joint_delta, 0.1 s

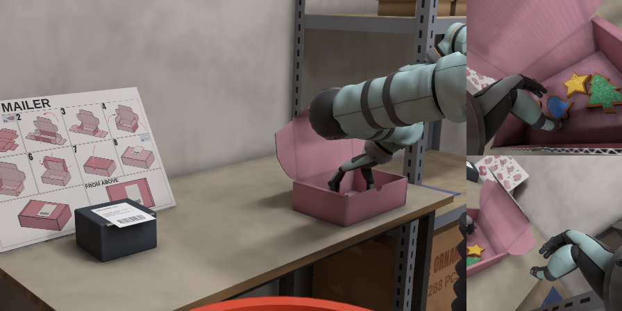R joints 87 87 -78 118 82 -43 57, 526 -224 230, 13 17 -98, 92 35 19, 29, tips 13 18 104, 18 60 105, 3 60 105. L joints 79 22 -83 92 77 -116 154, 492 -4 34, 0 0 -100, -91 -42 0, 59, tips 13 -4 105, 18 -75 105, 4 -75 106. Torso joints 238. Base. Camera -322 1104 471, 72 -65 -25, -67 -74 1

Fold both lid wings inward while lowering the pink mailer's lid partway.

R524407501430477426651501t500500500i500500500m500500500 L553533520548585454525501t500501500i500500500m500500500 B500500500
